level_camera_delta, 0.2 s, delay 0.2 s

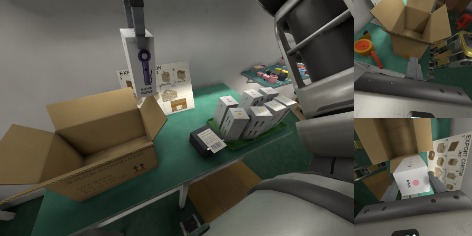R -101 60 354, -9 99 7, -44 -11 89, 73. L -522 246 93, 72 58 39, 48 0 -88, 0. Base. Head -26 44. Camera 521, 0 69 72, 100 0 0

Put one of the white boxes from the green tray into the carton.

R428552480494499492499 L500500500500500500501 B500500500
